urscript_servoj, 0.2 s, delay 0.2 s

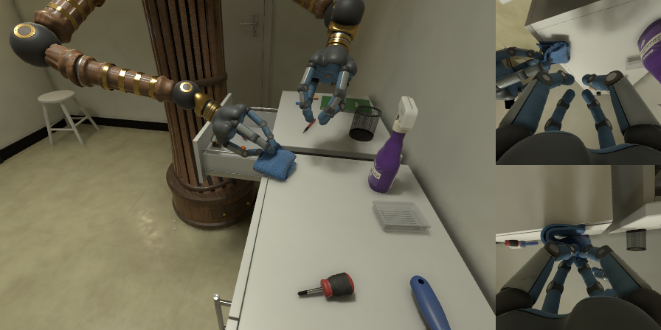R joints 66 63 -119 110 -2 -23 23, 730 -128 854, 73 52 -44, -9 72 69, 0, tips 0 -10 178, 6 5 177, -13 9 178, -17 -3 180. L joints 35 64 -82 92 70 -59 -54, 801 -29 957, 31 -56 -77, 36 82 -45, 28, tips 0 24 179, 24 0 179, 0 -23 179, -24 0 179. Torso joints 353. Camera 1188 -504 1223, -67 45 -59, 56 83 -1
servoj([1.1518, 1.0968, -2.0773, 1.9223, -0.0427, -0.3982, 0.4049]) # right
rq_move(255) # right
set_thumb([0.000, -0.010, 0.178]) # right
set_index([0.006, 0.005, 0.177]) # right
set_middle([-0.013, 0.009, 0.178]) # right
set_ring([-0.017, -0.003, 0.180]) # right
servoj([0.6086, 1.1105, -1.4304, 1.6066, 1.2136, -1.0229, -0.9451]) # left
rq_move(219) # left
set_thumb([0.000, 0.024, 0.179]) # left
set_index([0.024, 0.000, 0.179]) # left
set_middle([0.000, -0.023, 0.179]) # left
set_ring([-0.024, 0.000, 0.179]) # left
set_torso([0.353])

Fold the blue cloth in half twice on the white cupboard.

servoj([1.1256, 1.1290, -2.1009, 1.9153, -0.1017, -0.3990, 0.4034]) # right
set_thumb([0.000, 0.020, 0.156]) # right
set_index([-0.031, 0.000, 0.143]) # right
set_middle([0.000, -0.034, 0.141]) # right
set_ring([0.029, 0.000, 0.142]) # right
rq_move(218) # left
set_thumb([0.000, 0.025, 0.179]) # left
set_index([0.024, 0.001, 0.179]) # left
set_middle([0.000, -0.024, 0.179]) # left
set_ring([-0.023, 0.000, 0.179]) # left
